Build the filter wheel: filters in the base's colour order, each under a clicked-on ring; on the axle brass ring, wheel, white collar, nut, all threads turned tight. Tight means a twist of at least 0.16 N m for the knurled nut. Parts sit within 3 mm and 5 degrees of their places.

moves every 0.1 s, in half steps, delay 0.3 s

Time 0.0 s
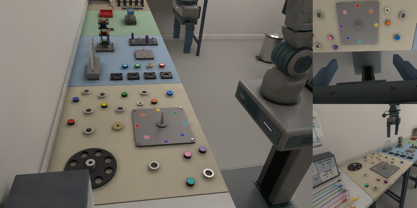C536 R522582448500600500480500598110e607503462

hold
B505500495
B517500483
B533499466
R492504502 B546498452
B552497446
R499500502 B552497448
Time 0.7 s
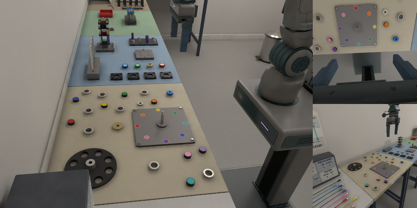C536 R518582450499600500483500599110e604503462

B546498456
B534499469
B517500484
R505496497
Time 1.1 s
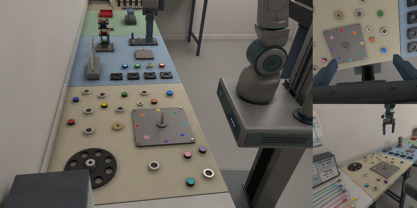C536 R493582468500600500499500600110e582503465

hold
R502500500
hold
hold
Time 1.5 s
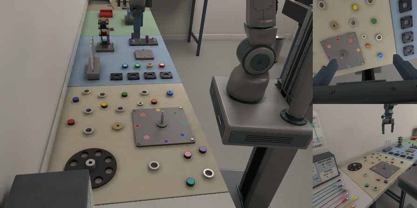C536 R487582473500600500504500600110e572503467

hold
hold
R498502499
R488512493
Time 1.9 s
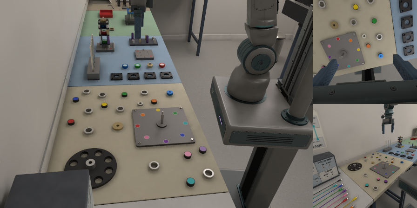C536 R487582473500600500503500600110e573503467

R474524484
R452542472500496500500
R436558464498496500460
R431566461498496500460
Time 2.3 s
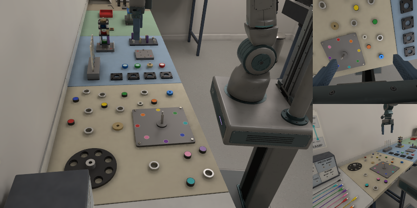C536 R484585472500600500504500600110e570504467

R431566461500494500460
R431566459500494500467
R431568459500496502500
R431568461500496502500
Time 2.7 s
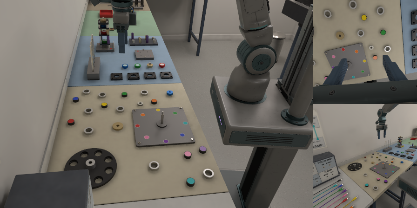C536 R470598463500600500500500600056e553510465

R433568460
R434570462500496500500
R434570462498494500500
R434570462499494502500
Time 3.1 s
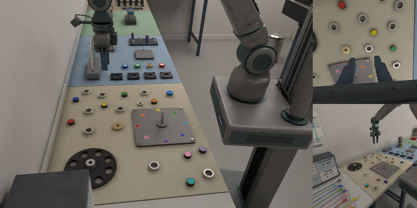C536 R455613455500600500497500600037e536521462

R436572464500496502500
R438576465500496502500
R441578467500494502500
R446576470500494500500
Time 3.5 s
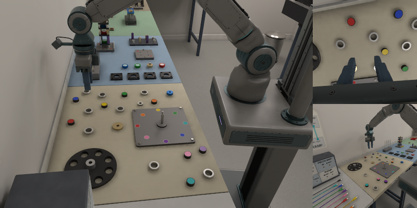C536 R442627447500600500493500600037e524532459

R453574474500496500500
R467564483499496502500
R481550490499496502500
R491528496
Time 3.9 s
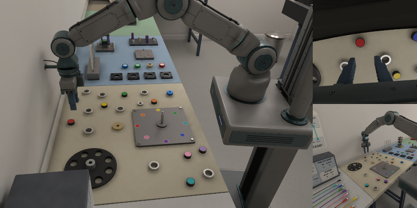C536 R430644440501600500489500599037e511550454

R497512497500498500500
hold
hold
R500500502
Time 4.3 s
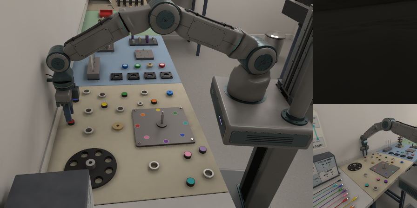C536 R426653438500600500487500599037e506561453

hold
R500502500
R500512498
R500522498
R500524498
R502518500
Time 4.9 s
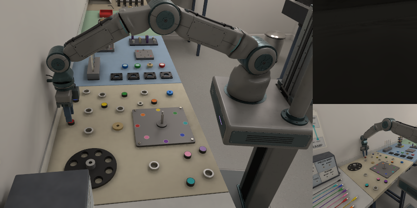C536 R426654438500600500487500599037e506561453

R502510500
hold
hold
R500500502500500500463
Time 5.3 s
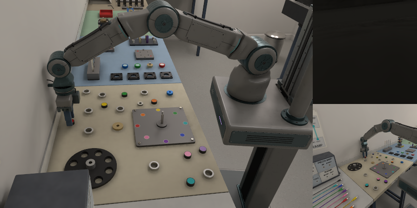C536 R426658438500600500486500599037e505564452

hold
hold
hold
hold
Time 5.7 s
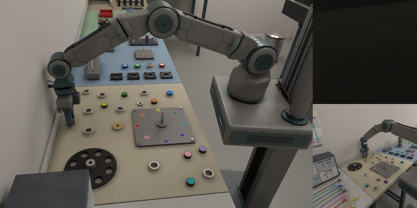C536 R426659438500600500486500599024e505564452

hold
R502484491
R507472478
R516468447
R525472420
R529476403
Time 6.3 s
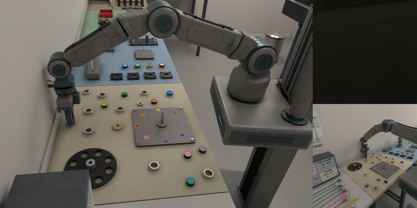C536 R426658437500600500487500599024e505563452

R530482399500498500500
R530486401
R531490402500500500500
R529496405
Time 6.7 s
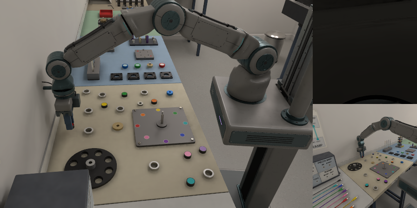C536 R431651422500600500487500599024e509559444

R527502412
R521506430
R515508449
R508510473
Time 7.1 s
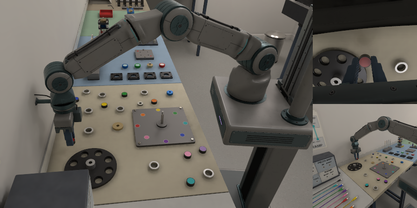C536 R437649400500600500486500599024e513559433

R502506491
R500502500
hold
hold
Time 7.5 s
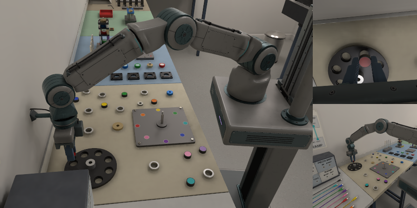C536 R441651388500600500486500599024e514562426

hold
R500514500
R502528500
R502530500
R500522500
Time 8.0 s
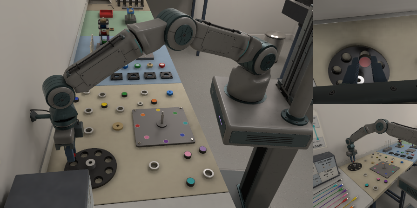C536 R441651388500600500486500599024e514562426

R500512500
R500506500
R500506502
R500506502500500500510
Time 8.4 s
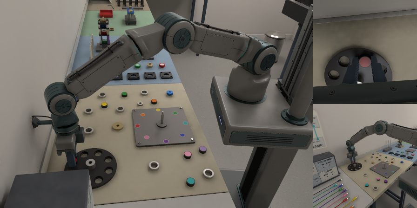C536 R441657388500600500486500599024e513565426

R500504502500500500506
R500502500
hold
hold
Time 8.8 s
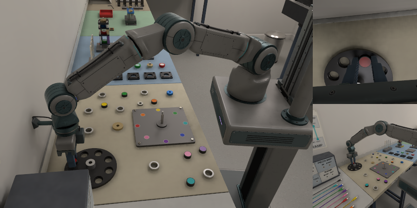C536 R441658388500600500486500599032e513565426

hold
R501482504
R507464511
R527460537
R548468567500500500508
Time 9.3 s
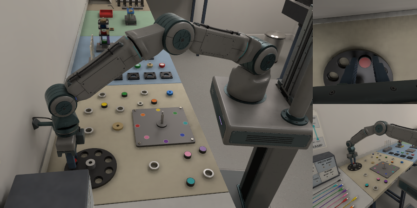C536 R441658388500600500486500599030e513564426

R558474583
R561482586
R561490586
R561492586
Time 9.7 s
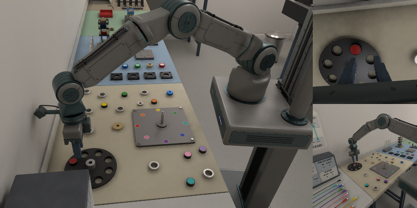C536 R446651396499600500486500599037e517552431

R562494588
R561496586
R561496586
R561498586
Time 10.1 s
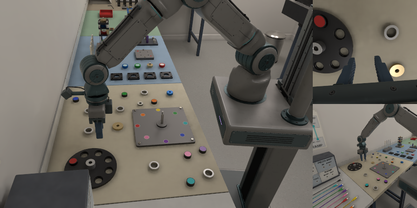C536 R460648415499600499486500599038e525535441

R561500586
R561500586
R561502586
R561504586
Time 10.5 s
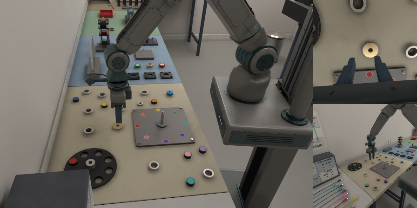C536 R473647434499600499486500599038e532525451

R559506587
R559508585
R558512583
R555514576
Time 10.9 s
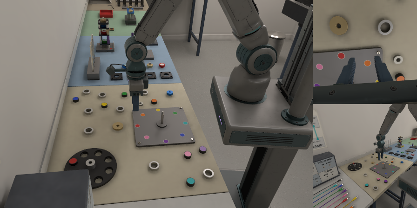C536 R489648455500600499486501599038e541517463

R543518560
R528520543
R516516523
R506510507
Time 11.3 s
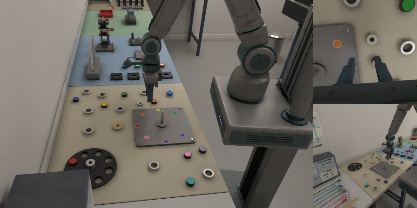C536 R501650472500600499486501599038e544515472

hold
hold
hold
R500512500
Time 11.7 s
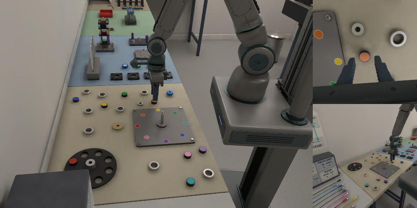C536 R504653476500600499486501599038e543516473

R500522500
R500524500
R500518500
R500510500
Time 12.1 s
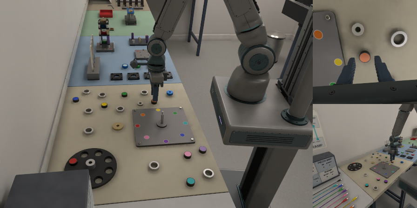C536 R504654476500600500486500599038e542517473

hold
hold
R500500500500500500463
hold
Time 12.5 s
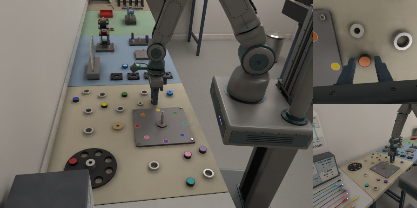C536 R504659476500600500486500599038e539519474

hold
hold
hold
hold
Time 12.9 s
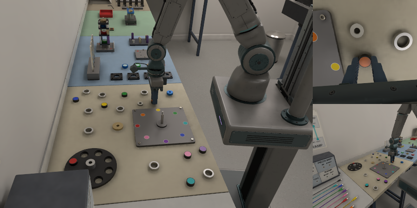C536 R504659476500600500486500599024e539519474

R497484495
R488470482
R469466456
R452472433
R444480419
R441484415
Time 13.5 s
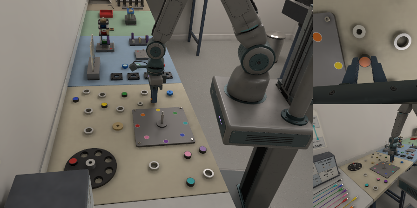C536 R502654473500600500486500599024e541517470

R439488416
R439490416
R441494415
R441494415
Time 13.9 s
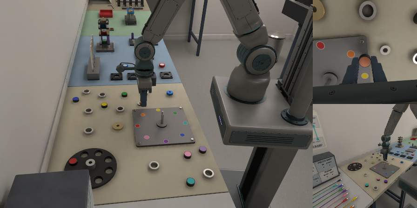C536 R491650458500600500486500599024e539518463

R439496416
R439496416
R439498416
R442500417
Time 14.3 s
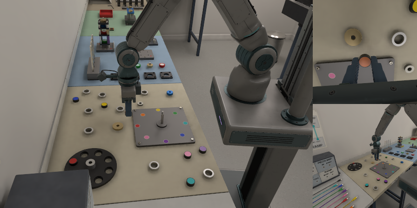C536 R476649437500600500486500599024e532525451

R442502417
R439502416
R442504419
R448508426
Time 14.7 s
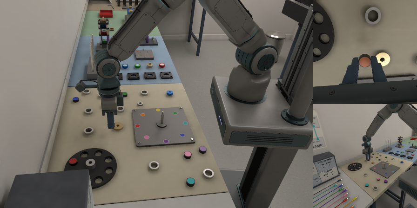C536 R463648419500600500486500599024e525535441

R458510442
R470510458
R482508477
R494506491
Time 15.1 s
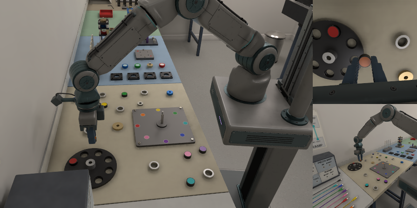C536 R452649403500600500486500599024e520545434

hold
R500500500
hold
hold
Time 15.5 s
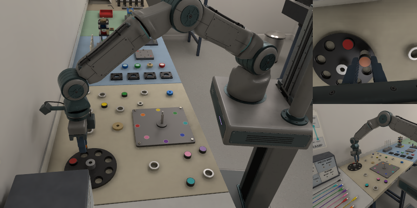C536 R447651397500600500486500599024e518551431

R500514500
R500528500
R500530500
R500522500
R500512502
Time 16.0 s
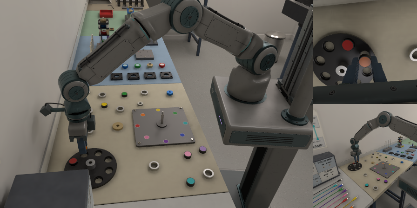C536 R447653397500600500486500599024e517552431

R500508502
hold
R500506500502500500510
R500506500502500500506
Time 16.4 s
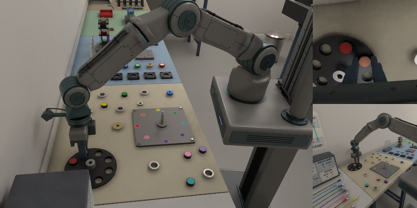C536 R447657397500600500486500599024e516554430

hold
hold
hold
hold
